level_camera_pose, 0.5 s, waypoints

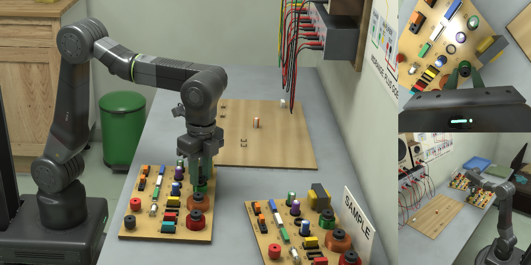R 9 684 1094, 0 100 0, 72 0 70, 30. Base. Camera 735, 0 46 89, 100 -1 0
R502671524500600500572500570030 B500500500

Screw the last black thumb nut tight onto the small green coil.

R502671524500600500564500577018
